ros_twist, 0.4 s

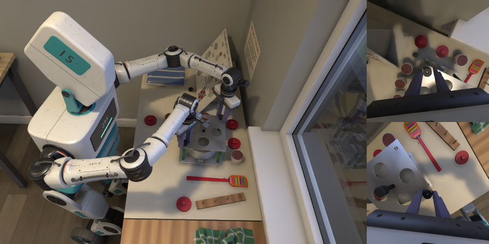R 435 115 150, 0 0 -100, -52 -85 0, 35. L 567 306 150, 0 0 -100, 71 -70 0, 35. Base. Camera 558 -571 1172, -12 61 -78, 97 25 5

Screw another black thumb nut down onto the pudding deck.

right_twist: {linear: {x: 0.000, y: 0.000, z: -0.001}, angular: {x: 0.00, y: 0.00, z: 0.34}}
right_gripper: {position: 0.000}
left_twist: {linear: {x: -0.001, y: 0.001, z: 0.000}, angular: {x: 0.00, y: 0.00, z: 0.33}}
left_gripper: {position: 0.000}
cmd_vel: {linear: {x: 0.000, y: 0.000}, angular: {z: 0.000}}
